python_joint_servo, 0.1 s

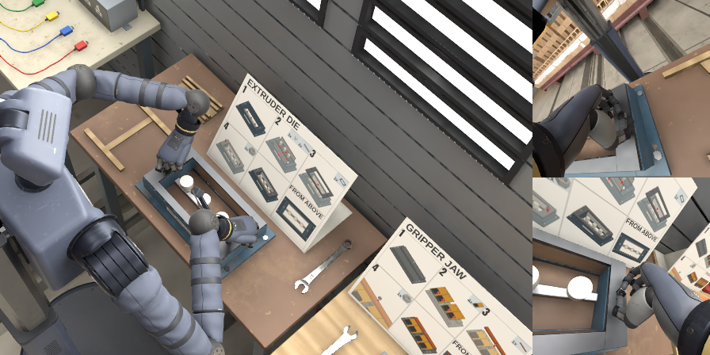R joints 8 40 -37 129 3 -92 67, 423 -203 920, 0 0 -100, 94 -35 0, 5, tips 18 33 106, 19 60 108, 6 45 63, -10 43 56, -22 42 51. L joints 56 21 -71 81 93 -104 -109, 425 95 920, 0 0 -100, 98 22 0, 6, tips 18 -32 107, 18 -60 108, 7 -45 65, -10 -42 58, -22 -42 52. Torso joints 799. Base. Camera -144 -776 2677, 37 33 -87, 74 -67 6
right.servo_j([0.142, 0.697, -0.644, 2.246, 0.055, -1.597, 1.176])
right.gripper.move(0.005)
right.move_thumb(0.018, 0.033, 0.106)
right.move_index(0.019, 0.060, 0.108)
right.move_middle(0.006, 0.045, 0.063)
right.move_ring(-0.010, 0.043, 0.056)
right.move_little(-0.022, 0.042, 0.051)
left.servo_j([0.981, 0.375, -1.246, 1.405, 1.620, -1.813, -1.904])
left.gripper.move(0.006)
left.move_thumb(0.018, -0.032, 0.107)
left.move_index(0.018, -0.060, 0.108)
left.move_middle(0.007, -0.045, 0.065)
left.move_ring(-0.010, -0.042, 0.058)
left.move_little(-0.022, -0.042, 0.052)
torso.move(0.799)
base.move(0.000, 0.000, 0.000)

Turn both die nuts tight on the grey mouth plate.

right.servo_j([0.140, 0.700, -0.642, 2.251, 0.056, -1.598, 1.175])
right.gripper.move(0.000)
right.move_thumb(0.017, 0.038, 0.103)
right.move_index(0.019, 0.053, 0.104)
right.move_middle(0.006, 0.044, 0.063)
right.move_ring(-0.010, 0.042, 0.056)
right.move_little(-0.021, 0.042, 0.051)
left.servo_j([0.981, 0.374, -1.246, 1.410, 1.620, -1.812, -1.899])
left.gripper.move(0.000)
left.move_thumb(0.017, -0.035, 0.105)
left.move_index(0.019, -0.056, 0.106)
left.move_middle(0.007, -0.045, 0.064)
left.move_ring(-0.010, -0.043, 0.057)
left.move_little(-0.021, -0.041, 0.052)
